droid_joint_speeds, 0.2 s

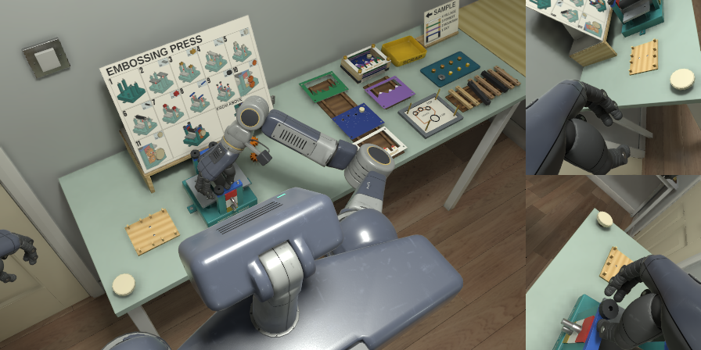R joints 43 73 -70 87 99 -83 -49, 479 -119 143, 0 0 -100, 2 100 0, 31, tips 15 24 124, 23 69 126, 6 69 125, -10 40 66, -21 39 59. L joints 72 85 -71 78 112 -85 -53, 483 356 202, 0 0 -100, -50 87 0, 33, tips 15 -23 124, 24 -71 126, 6 -71 126, -10 -40 66, -22 -39 59. Torso joints 528. Base. Camera -151 131 1124, 50 -30 -81, -52 -85 0

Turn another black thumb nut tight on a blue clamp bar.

[-0.71, 0.18, 0.13, -1.06, 0.52, -1.12, -2.02, 0.68, 0.000, 0.000, 0.000, 0.000, 0.000, 0.000, 0.000, 0.000, 0.000, 0.000, 0.000, 0.000, 0.000, 0.000, 0.000, 0.00, 0.00, 0.00, 0.00, 0.00, 0.00, 0.00, 0.65, 0.000, 0.000, 0.000, 0.000, 0.000, 0.000, 0.000, 0.000, 0.000, 0.000, 0.000, 0.000, 0.000, 0.000, 0.000, -0.001, 0.000, 0.000, 0.00]
